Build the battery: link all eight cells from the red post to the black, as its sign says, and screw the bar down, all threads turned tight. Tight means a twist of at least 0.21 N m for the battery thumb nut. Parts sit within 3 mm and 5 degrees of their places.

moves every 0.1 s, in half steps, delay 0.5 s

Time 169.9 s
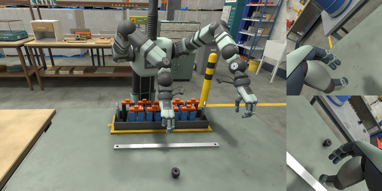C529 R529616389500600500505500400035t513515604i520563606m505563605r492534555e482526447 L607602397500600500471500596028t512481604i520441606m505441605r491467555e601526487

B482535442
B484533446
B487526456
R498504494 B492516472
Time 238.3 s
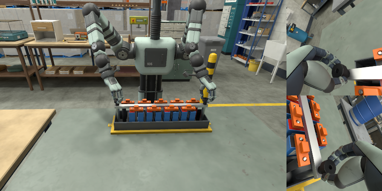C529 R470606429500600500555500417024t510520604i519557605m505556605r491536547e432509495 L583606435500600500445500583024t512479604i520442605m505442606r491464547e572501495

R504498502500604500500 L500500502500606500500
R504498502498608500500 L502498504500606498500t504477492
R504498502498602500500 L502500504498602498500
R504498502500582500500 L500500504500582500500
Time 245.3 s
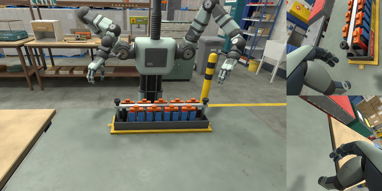C529 R443587446499600500436500423044t512511604i520568606m506568605r492534555e420513508 L608587454500600500564500577044t513489604i520433605m505432605r491466555e596497514

hold
hold
hold
hold
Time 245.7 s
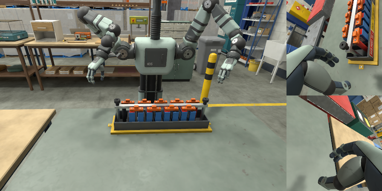C529 R443587446500600500436500423044t512511604i520568606m506568605r492534555e420513508 L608587454500600499564500577044t513489604i520433605m505432605r491466555e596497515

hold
hold
hold
hold
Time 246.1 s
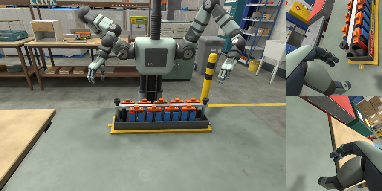C529 R443587446500600500436500423044t512511604i520568606m506568605r492534555e420513508 L608587454500600500564500577044t513489604i520433605m505432605r491466555e596497514

hold
hold
hold
hold
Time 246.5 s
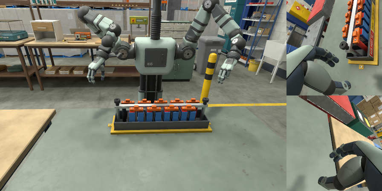C529 R443587446500600500436500423044t512511604i520568606m506568605r492534555e420513508 L608587454500600500564500577044t513489604i520433605m505432605r491466555e596497514

hold
hold
hold
hold
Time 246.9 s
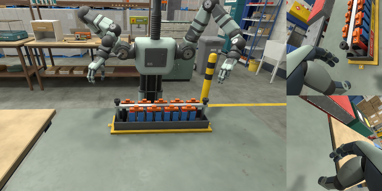C529 R443587446500600500436500423044t512511604i520568606m506568605r492534555e420513508 L608587454500600500564500577044t513489604i520433605m505432605r491466555e596497514

done
